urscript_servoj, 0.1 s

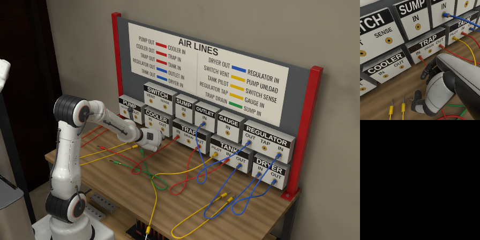R joints -13 12 125 49 -7 28, 680 169 105, 38 61 -69, 72 -67 -19, 23, tips 23 36 155, 24 97 156, 9 62 105, -14 57 94, -30 55 85. Torso joints 439. Base. Camera -509 -989 1251, 66 53 -53, 62 -78 0
servoj([-0.2211, 0.2046, 2.1736, 0.8581, -0.1255, 0.4875])
rq_move(212)
set_thumb([0.023, 0.036, 0.155])
set_index([0.024, 0.097, 0.156])
set_middle([0.009, 0.062, 0.105])
set_ring([-0.014, 0.057, 0.094])
set_little([-0.030, 0.055, 0.085])
set_torso([0.439])
set_base([0.000, 0.000, 0.0000])

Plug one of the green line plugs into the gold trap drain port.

servoj([-0.2959, 0.2122, 2.1885, 1.1408, -0.2664, 0.2450])
rq_move(213)
set_ring([-0.014, 0.057, 0.093])
